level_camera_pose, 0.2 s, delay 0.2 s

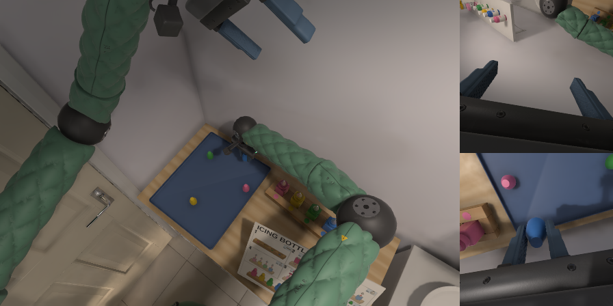R 4 1002 546, 0 100 0, -74 0 68, 28. L 47 258 323, 72 67 -18, -48 68 55, 110. Base. Camera 1169, -5 87 49, 100 6 0
R501751387500600500426500568028 L512564331572567482452568555110 B500500500

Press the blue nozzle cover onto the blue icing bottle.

R521749371500600500426500568019
